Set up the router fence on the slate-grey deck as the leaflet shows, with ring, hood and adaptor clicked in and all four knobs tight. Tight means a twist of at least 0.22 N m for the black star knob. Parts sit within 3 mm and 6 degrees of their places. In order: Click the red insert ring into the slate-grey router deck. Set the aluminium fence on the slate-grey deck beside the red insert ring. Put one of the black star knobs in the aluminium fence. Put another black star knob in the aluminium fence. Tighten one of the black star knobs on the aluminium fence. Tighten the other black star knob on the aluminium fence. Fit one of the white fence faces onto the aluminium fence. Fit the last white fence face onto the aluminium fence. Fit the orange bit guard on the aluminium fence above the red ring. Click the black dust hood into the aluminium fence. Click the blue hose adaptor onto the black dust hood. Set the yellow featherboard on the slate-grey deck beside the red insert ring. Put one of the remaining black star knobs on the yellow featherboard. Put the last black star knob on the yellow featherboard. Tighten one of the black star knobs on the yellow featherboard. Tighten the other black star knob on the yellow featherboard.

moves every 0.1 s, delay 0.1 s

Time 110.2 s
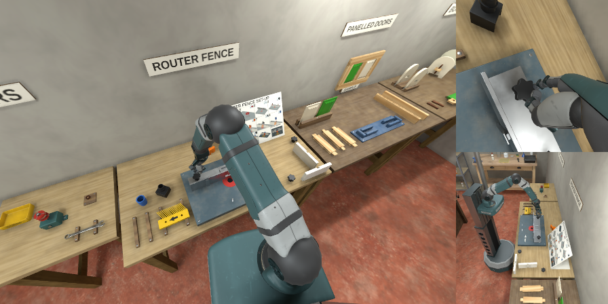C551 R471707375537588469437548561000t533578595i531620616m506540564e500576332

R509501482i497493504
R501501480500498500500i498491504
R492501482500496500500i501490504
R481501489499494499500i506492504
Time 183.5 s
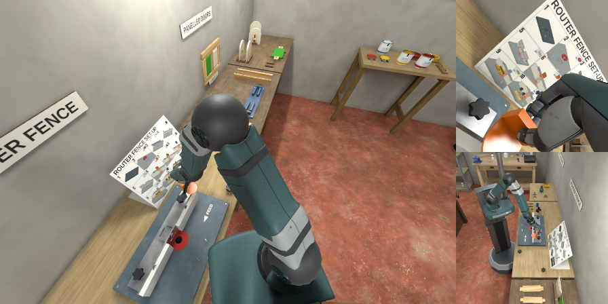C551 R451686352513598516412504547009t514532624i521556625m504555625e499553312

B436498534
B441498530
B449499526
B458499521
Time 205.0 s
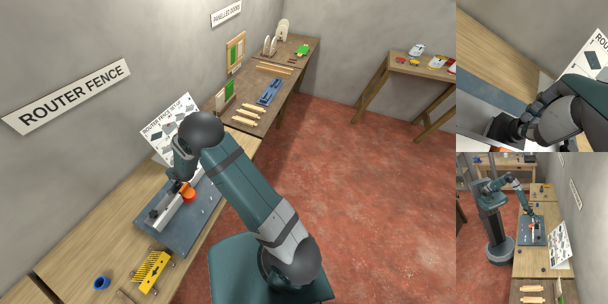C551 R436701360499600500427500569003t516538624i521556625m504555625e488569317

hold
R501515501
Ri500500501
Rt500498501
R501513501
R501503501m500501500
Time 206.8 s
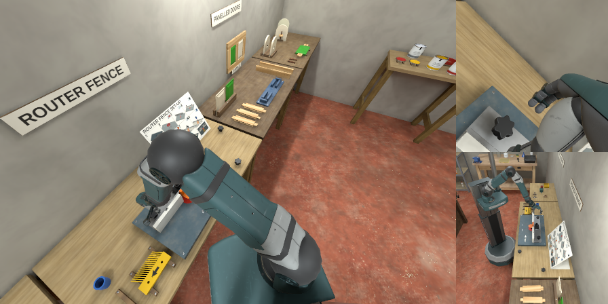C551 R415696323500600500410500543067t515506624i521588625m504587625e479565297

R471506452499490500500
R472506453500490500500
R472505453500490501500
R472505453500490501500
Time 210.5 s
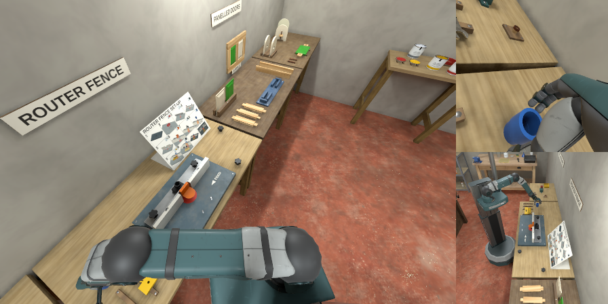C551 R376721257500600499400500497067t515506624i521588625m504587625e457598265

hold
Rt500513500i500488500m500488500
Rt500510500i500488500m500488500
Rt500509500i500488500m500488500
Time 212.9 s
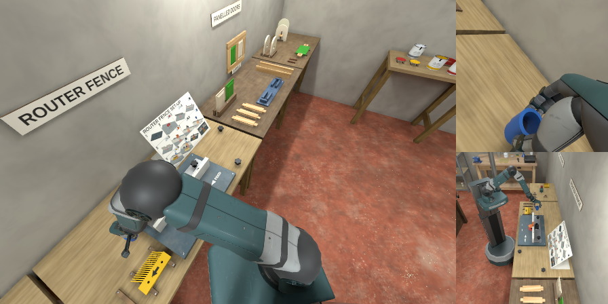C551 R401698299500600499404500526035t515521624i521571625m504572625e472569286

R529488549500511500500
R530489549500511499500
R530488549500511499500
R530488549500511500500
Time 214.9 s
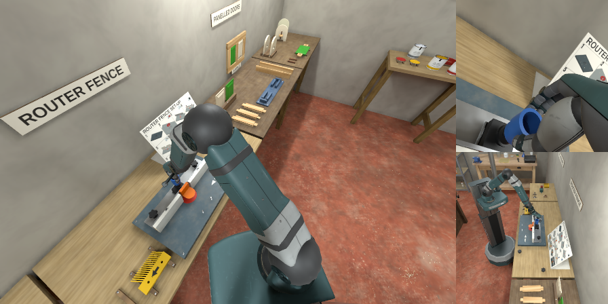C551 R436691360504600493429508570035t515521624i521571625m504572625e492562313

R496505504495502495500
R499507501498501498500
R500506500
R501505500m500489497
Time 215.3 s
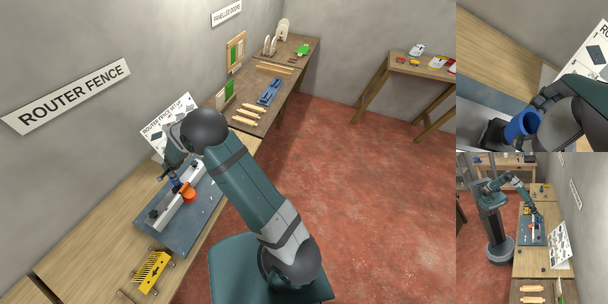C551 R434693362511598485432519571035t515521624i521571625m504572625e490566315

R501503500
R501502499
R502502498
R503502497
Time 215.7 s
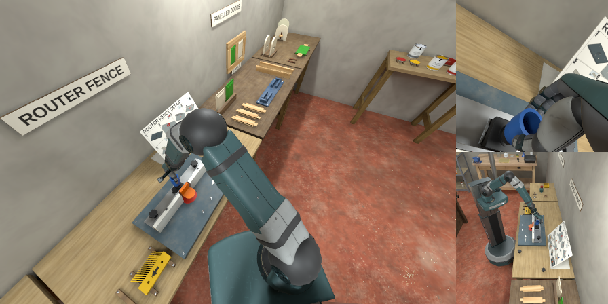C551 R434694362511598485432518571035t515521624i521571625m504572625e490567316

R504502497
R504502496500500500500
R504500496503500503500
R505500495506500507500
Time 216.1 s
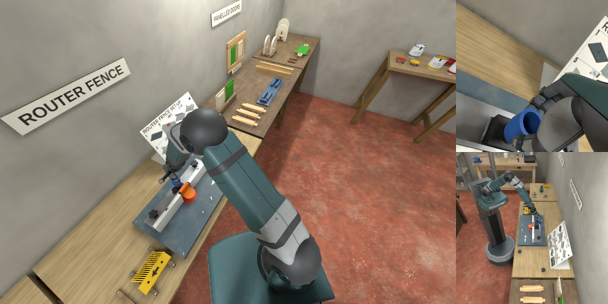C551 R435695361510598485432518571035t515522624i521571625m503572625e490566315

R506500495508500508500
R505501496508500508500
R503502498505500505500
R500503499
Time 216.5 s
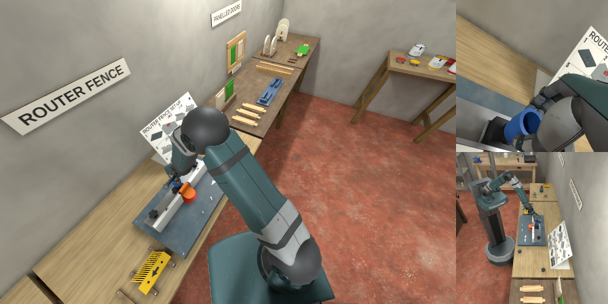C551 R436695360500600495431503572035t515522624i521571625m503572625e491564315

hold
R500502500
hold
hold
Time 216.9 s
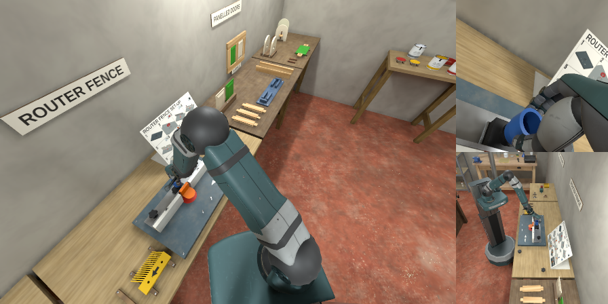C551 R436695360498600497431501572035t515522624i521571625m503572625e491565315

R500504500
R500507500
R500509500
R500509500
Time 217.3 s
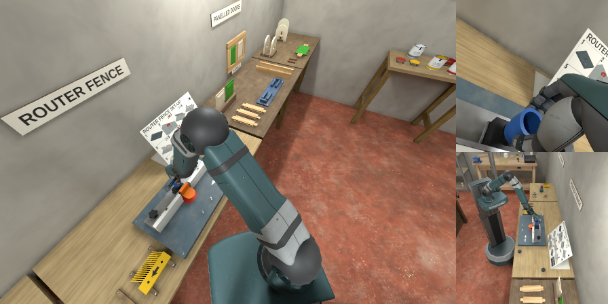C551 R436696360498600497431501572035t515522624i521571625m503572625e490566315

R501509500t502532490
R501511500
R500513500
R500515500
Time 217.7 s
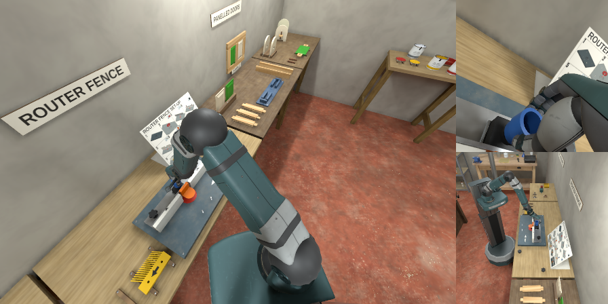C551 R436697360498600497431500572035t515521624i521571625m503572625e489567316

hold
hold
R501508500
R501505500
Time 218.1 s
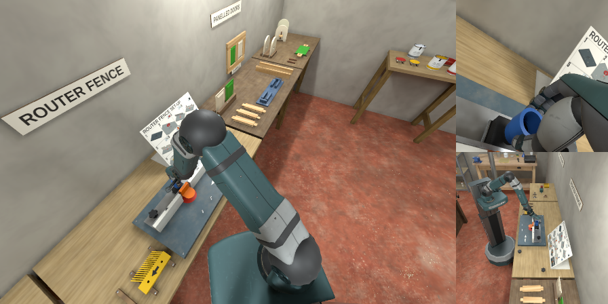C551 R436698360497600497431500572035t516521624i521570625m504571625e489568317

R501504500
R501503500t502525494i500484496m501492498
Rt500508498i500495499m500497499
Rt500499500i500501500m500501500
Rt500497500i499503500m500503500
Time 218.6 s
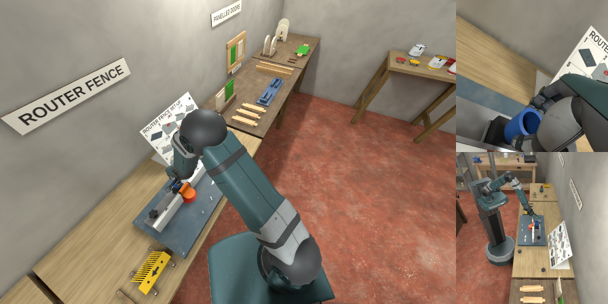C551 R436698360498600497431501572036t516520624i521571625m504572625e490567316

Rt500495500i499505500m500505500
Rt499486500i500514500m500515500
Rt499489500i500514500m500512500
Rt500493500i500508500m500507500
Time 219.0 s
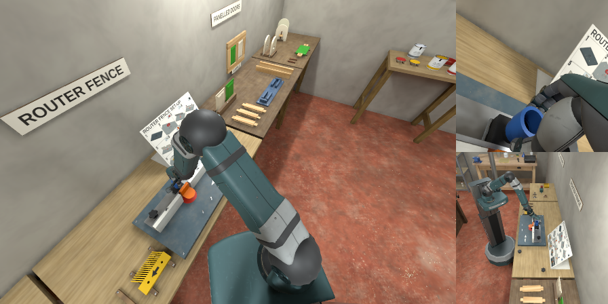C551 R437699360498600497431501572049t516514624i521578626m504578625e489567316

Rt500499500i500501500
hold
Rt500501500
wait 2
R500491500
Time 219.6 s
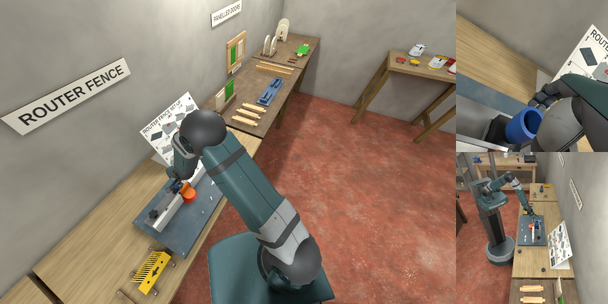C551 R437699360498600497431501572063t515508624i521586626m504586625e489567316

R498481500t500494500i500506500m501506500
R491472501500499500500t500482499i500517499m501518500
R483470501500498500500t500480498i500517499m500520500
R472476501500496500500t500486499m500514500
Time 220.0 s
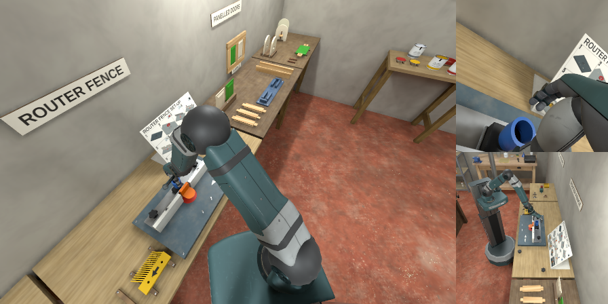C551 R434690360498600497430501571085t515497624i521597626m504597626e491563314

R466485500500495500500i500505499
R469492500500496500500
R478495500
R488497500500499500500i500501500
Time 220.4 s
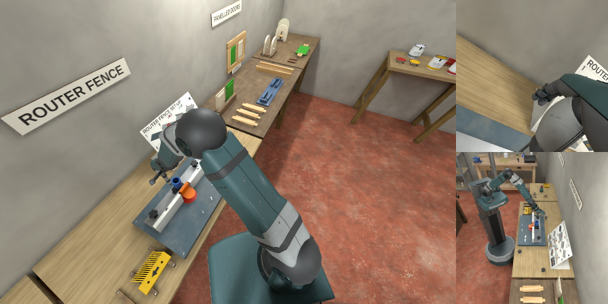C551 R422684360498600497426501567096t515488623i521605624m504606625e490562310

hold
hold
hold
B497500500
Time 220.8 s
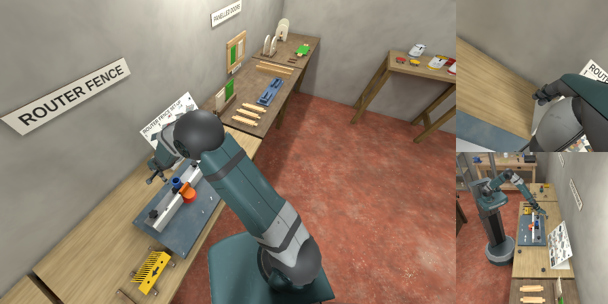C551 R420684360498600497425501567096t515488623i521606624m504606625e489563310

B491500502
B480500503
B469500501
B459501498
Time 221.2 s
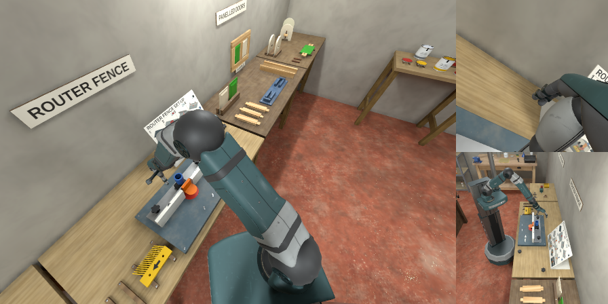C551 R420684360498600496425501567096t515488623i521606624m504606625e489563311

B451501499
B444501503
B438501506
B433501507
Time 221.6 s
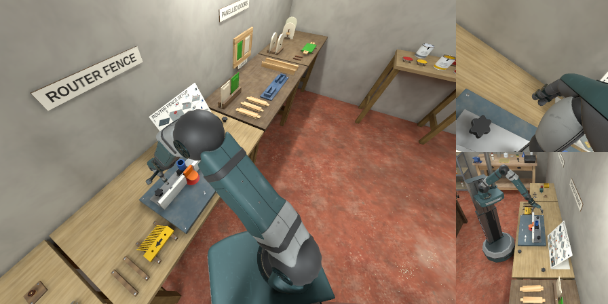C551 R420684360498600496426501567096t515488623i521606624m504606625e488563313

B430501510
B429501511
B430501513
B432501514
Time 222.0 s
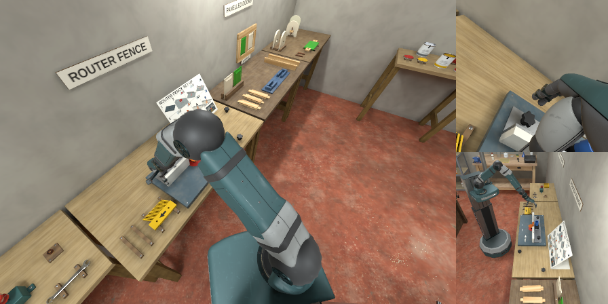C551 R420684360498600497425501567096t515488623i521606624m504606625e488563314

B436501514
B441501514
B448501513
B456501512
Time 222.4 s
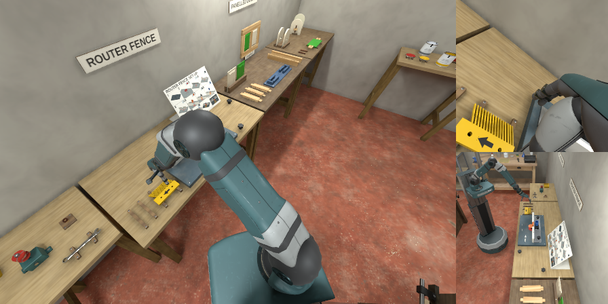C551 R420684360498600497425501567096t515488623i521606624m504606625e488563314

B465501510
B476501509
B487501506
hold
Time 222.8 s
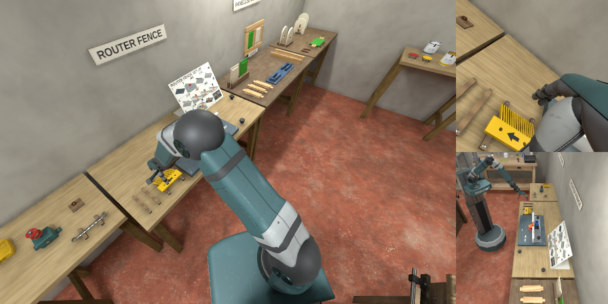C551 R420684360498600497425501567096t515488623i521606624m504606625e488563312

hold
hold
hold
hold
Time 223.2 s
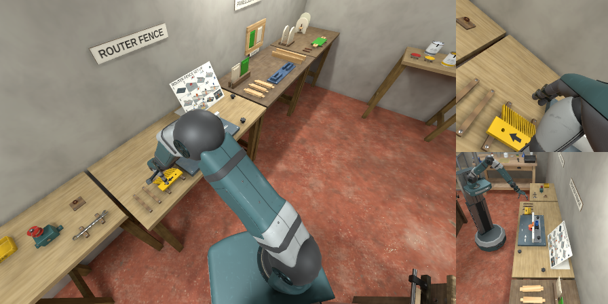C551 R420684360498600497426501567096t515488623i521606624m504606625e489563310

R494511504501499500500 B500500500
R488523510501497499500
R481536514502496498500
R477542517502496498500
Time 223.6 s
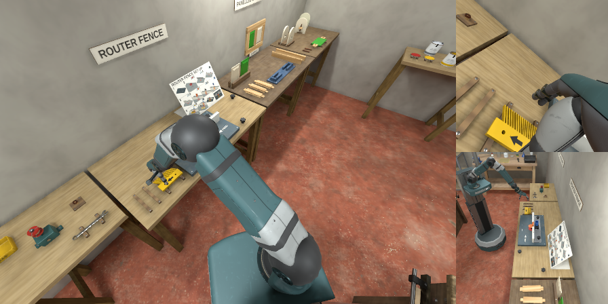C551 R417690363500600498424501565096t515488623i521606624m504606625e486568312

R476546517503495499500
R479545515503496499500
R486539510502497500500
R493530505
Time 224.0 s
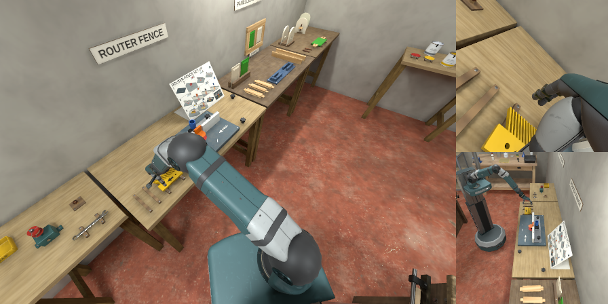C551 R408708369502600501420501560096t515488623i521606624m504606625e478587318

R498516501
R500506500
hold
hold
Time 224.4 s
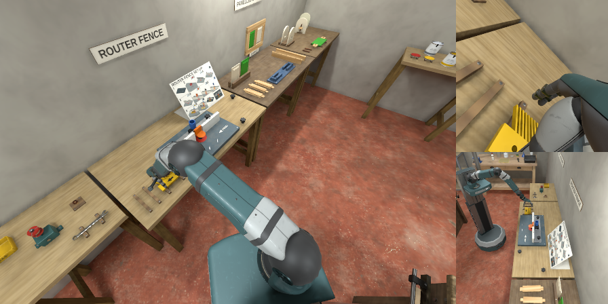C551 R406715370502600502420500560096t515488623i521606624m504606625e476595319

R499506501
R499512501
R499517501
R499517501
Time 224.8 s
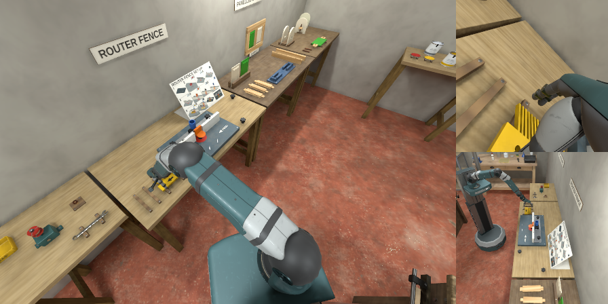C551 R406718370502600502420500560096t515488623i521606624m504606625e475597320

R500516500
R501513500
R501508500
hold
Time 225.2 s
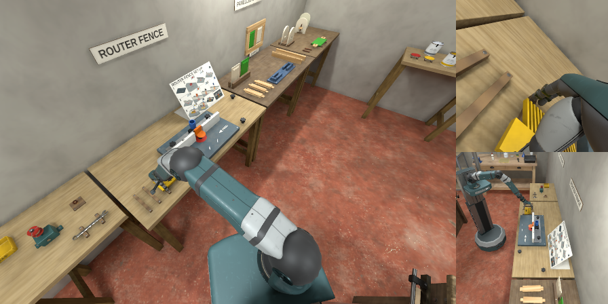C551 R406724370502600502420500560096t515488623i521606624m504606625e474603321

hold
hold
Rt500517502i500488501m500488500
hold
Rt500515501i500487500m500489500
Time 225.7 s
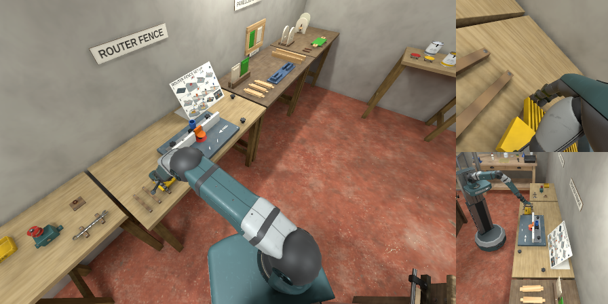C551 R406724370502600502420500560089t515496624i521598626m504600626e474603321

Rt499500500i501500500m500501500
Rt500513501i500492502m500497500
Rt501527501i499484502m500493500
Rt502536499i499477502m500488500
Ri499477501
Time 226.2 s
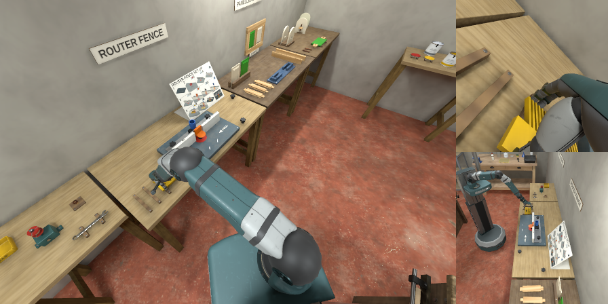C551 R406724370502600502420500560083t515500625i521597625m504598625e474603321

Rt502535498i499475501m500486500
hold
R500495500m500487499
R500487500
R503477497
R508466491500499500500
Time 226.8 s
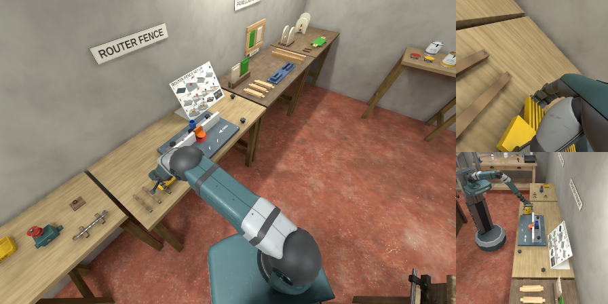C551 R406722370502600502420500560082t515500625i520596626m504597625e475601320

R517466481501498499500
R527475470501497499500
R534484463501497499500
R537488460501496499500
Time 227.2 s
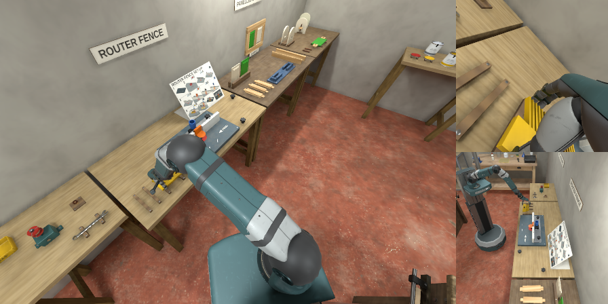C551 R412710363502600503418500558082t515500625i520596626m504597625e477586317

R537489460501496498500
R537490460500496498500
R536490459500496499500
R536490459501496499500
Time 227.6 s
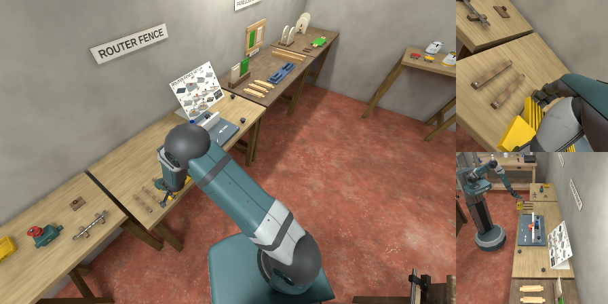C551 R428705346503600504415500553082t515500625i520596626m504597625e481572311

R536490460501495499500
R536490460501495498500
R532491465500495498500
R524493473500496499500
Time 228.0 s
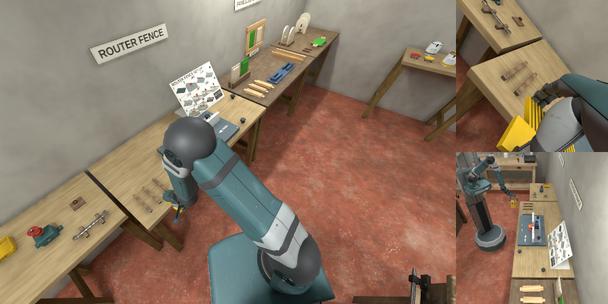C551 R443701330503600506412500548082t515500625i520596626m504597625e485563305

R515495483
R507498492
hold
Rt500535497i500476500
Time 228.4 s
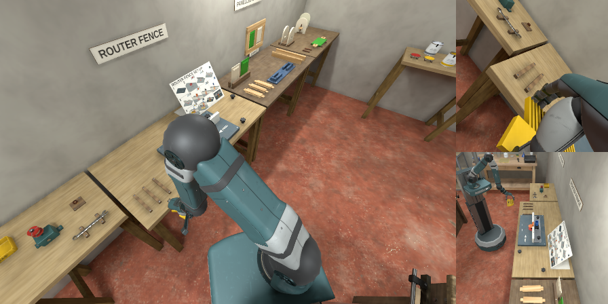C551 R450699322503600507410500544082t515500625i520596626m504597625e487559302

hold
hold
hold
B505500498
